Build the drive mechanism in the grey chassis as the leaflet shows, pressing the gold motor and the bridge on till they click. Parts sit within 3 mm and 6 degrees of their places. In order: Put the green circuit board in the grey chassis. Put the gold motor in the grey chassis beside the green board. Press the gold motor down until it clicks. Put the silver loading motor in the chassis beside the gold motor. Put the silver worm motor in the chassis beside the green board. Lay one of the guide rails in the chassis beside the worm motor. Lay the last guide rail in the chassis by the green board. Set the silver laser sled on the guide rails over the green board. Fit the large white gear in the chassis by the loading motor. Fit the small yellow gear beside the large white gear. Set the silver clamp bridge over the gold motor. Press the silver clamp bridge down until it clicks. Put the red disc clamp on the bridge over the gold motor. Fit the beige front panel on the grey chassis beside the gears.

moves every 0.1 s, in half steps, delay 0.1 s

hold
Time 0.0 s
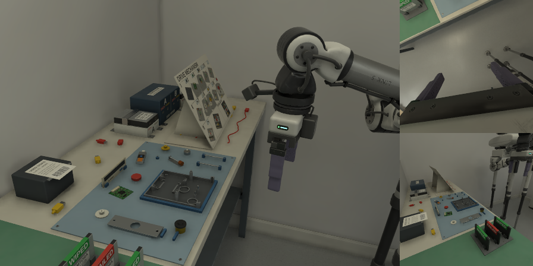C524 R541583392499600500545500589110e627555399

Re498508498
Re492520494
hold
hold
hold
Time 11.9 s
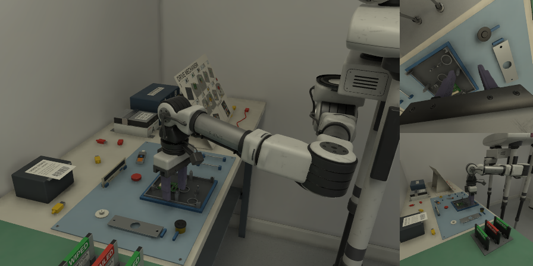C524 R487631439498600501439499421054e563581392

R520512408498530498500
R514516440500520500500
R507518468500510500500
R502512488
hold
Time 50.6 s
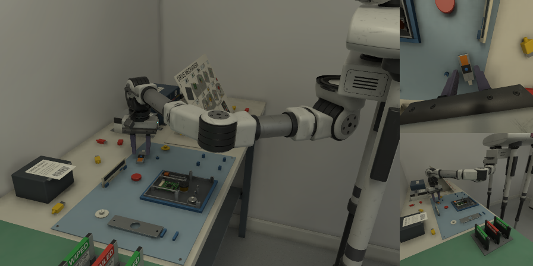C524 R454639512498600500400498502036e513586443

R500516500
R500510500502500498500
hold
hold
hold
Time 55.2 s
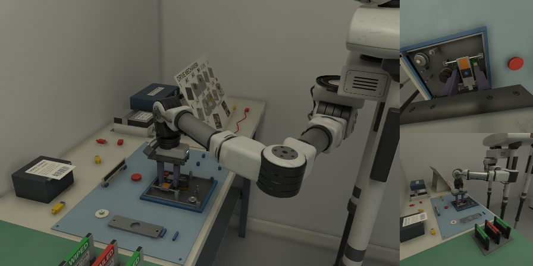C524 R481640468499600500405499532036e544589402

R500480500
R490466494500492500500
R475458479500478500500
R449462461500458500500
R423476442500438500500
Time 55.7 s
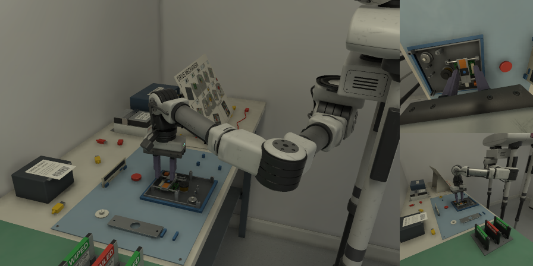C524 R477633465499600500402499521034e543586403

R410492432500426500500
R406500428500420500500
R404506428500420500500
R404512430498422502500
R414518436498428502500
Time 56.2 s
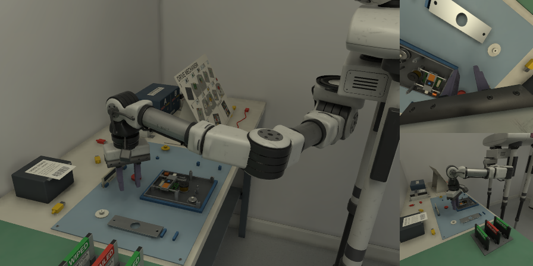C524 R453631447500600501411500454034e537583409

R429522446498440502500
R449524461498458502500
R471522477498476502500
R486516490500490502500
hold
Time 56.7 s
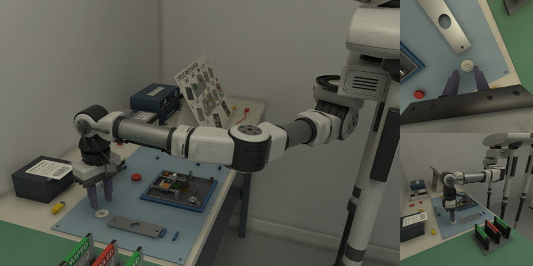C524 R439636436499600500436499423034e528584417

hold
hold
R500512500500500500490
R500522500
R500526500
R500522500
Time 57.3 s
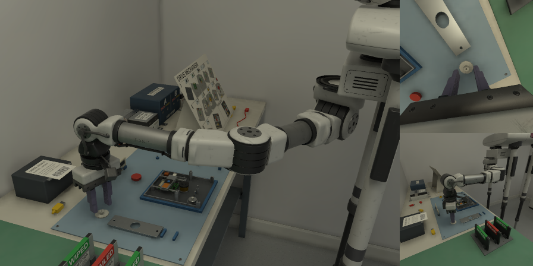C524 R439638436499600500437499422034e528586417

R500514500498500500500
R500508500
R500504502
hold
hold
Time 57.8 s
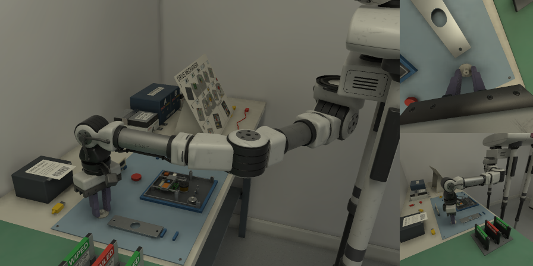C524 R439642436499600499437499422024e528587417

hold
R500500500500500500477
hold
hold
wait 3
R500494500
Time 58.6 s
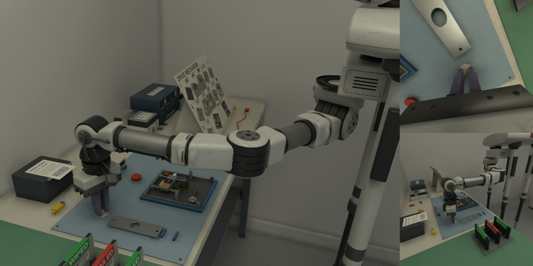C524 R439643436499600499437499422012e528587417

R502482500500498500500
R514470504500490500500
R536458511500474500500e525486473
R562456518502454500500e541488455
R587462524502436500500e555490443
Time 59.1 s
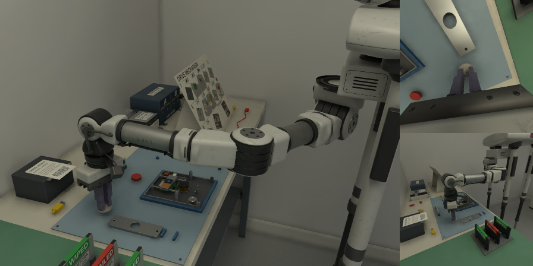C524 R442637437499600499444499417012e530585415

R603472531502424500500e564490442
R611482533500420498500e569496444
R613488535502418498500
R613492535502416498500
R613500535502416498500
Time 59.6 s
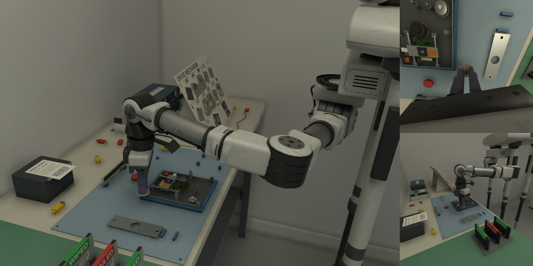C524 R465630444498600499500499400012e547583400

R611504533502418498500
R601510531502426498500
R585514526500438498500
R562518520500454498500
R536518511500474498500
